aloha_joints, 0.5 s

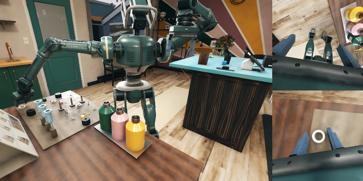R joints 25 101 -103 64 94 -27 -76, 11 -835 849, -30 -49 -82, -84 54 -2, 48. L joints 130 30 -102 91 -56 98 -119, 427 116 1232, 0 0 -100, 0 -100 0, 110. Torso joints 436. Base. Camera 1012 -240 1307, -90 22 -38, 23 97 2
[2.263, 0.517, -1.773, 1.593, -0.973, 1.713, -2.083, 1.00, 0.443, 1.758, -1.795, 1.110, 1.642, -0.468, -1.325, 0.43, 0.436, 0.000, 0.000, 0.000]

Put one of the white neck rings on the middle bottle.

[2.263, 0.517, -1.773, 1.593, -0.973, 1.712, -2.083, 1.00, 0.433, 1.708, -1.816, 1.070, 1.653, -0.446, -1.308, 0.43, 0.436, 0.000, 0.000, 0.000]
